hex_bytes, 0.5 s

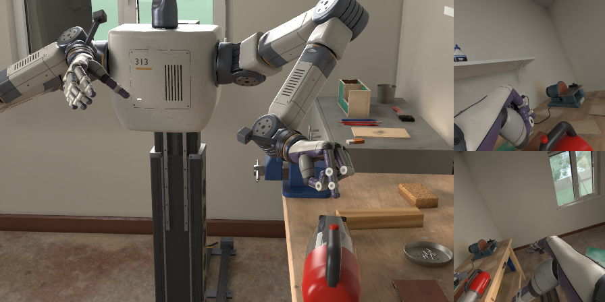R -246 280 1233, 71 52 -47, -44 -18 -88, 96, tips 15 -12 123, 21 106 124, 4 106 125, -13 107 122, -28 104 102. L 196 409 1015, 27 64 -72, -57 70 42, 0, tips 21 -44 80, 17 -47 124, 6 -44 74, -10 -40 66, -22 -39 60. Camera 622, 0 31 95, 100 0 0

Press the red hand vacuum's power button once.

80080080080080080000080080080080080080080080080080080080080080080079D96C9BE800800800FFF800800800800800800800800800800800800800800800
